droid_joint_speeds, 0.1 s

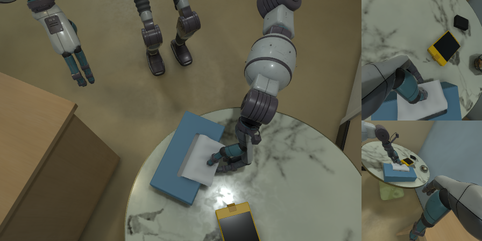R joints 28 82 29 137 74 -83 43, 550 -395 970, 0 0 -100, 100 0 0, 119, tips 21 -14 152, 30 130 154, 6 130 155. L joints 99 13 -58 65 63 -70 111, 951 -119 756, 0 -86 -52, -48 -45 75, 14, tips 22 -34 153, 23 -82 155, 8 -54 93. Torso joints 285. Camera 1096 -263 1656, -35 10 -93, 36 93 -4

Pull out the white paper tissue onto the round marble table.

[0.00, 0.00, 0.00, 0.01, 0.00, 0.00, 0.00, 0.00, 0.000, 0.000, 0.000, 0.000, 0.000, 0.000, 0.000, 0.000, 0.000, -0.06, -0.08, 0.26, -0.27, 0.48, -0.10, -0.19, 0.94, 0.001, -0.022, 0.000, 0.011, 0.032, 0.001, 0.000, 0.000, 0.000, 0.000]
